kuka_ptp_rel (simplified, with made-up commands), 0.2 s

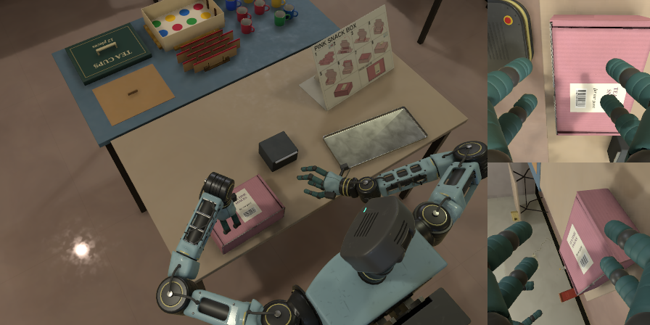R joints 85 78 -122 141 -17 -35 -88, 447 -146 948, 78 47 -42, -36 -21 -91, 59, tips 18 -38 131, 19 37 131, -19 38 131, -19 -38 131. L joints 71 44 -65 105 79 -104 -122, 465 171 977, 0 0 -100, 100 1 0, 60, tips 19 38 131, 19 -38 131, -19 -38 131, -19 38 131. Torso joints 699. Base. Camera -54 391 2224, 45 -26 -85, -53 -85 -2

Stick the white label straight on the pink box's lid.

END
